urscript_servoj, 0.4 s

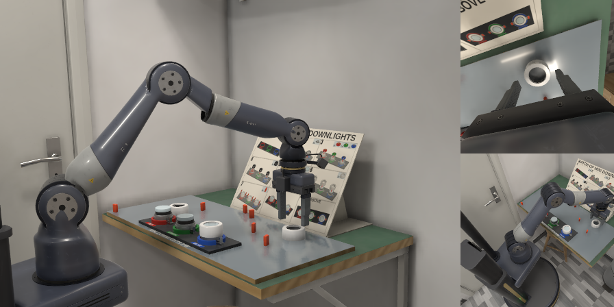R joints 38 49 60 0 72 -22, 507 -344 66, 0 0 -100, -26 -97 0, 75. Torso joints 425. Base. Camera -649 -1051 453, 78 61 -16, 61 -79 -3
servoj([0.6559, 0.8497, 1.0388, -0.0001, 1.2564, -0.3906])
rq_move(82)
set_torso([0.425])
set_base([0.000, 0.000, 0.0000])

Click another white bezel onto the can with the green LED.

servoj([0.6561, 0.8722, 1.0589, 0.0000, 1.2142, -0.3907])
